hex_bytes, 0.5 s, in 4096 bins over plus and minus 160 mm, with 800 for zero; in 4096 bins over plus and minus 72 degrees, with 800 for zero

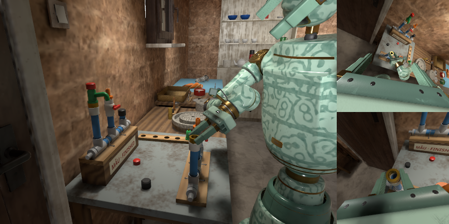R 85 286 608, -79 56 -24, -29 0 96, 37. L 202 -43 445, -57 73 37, 13 -36 92, 110. Base. Camera 1242, 0 31 95, 100 1 0

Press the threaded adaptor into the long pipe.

7B2802836800800800FFF800800800800800800000800800800
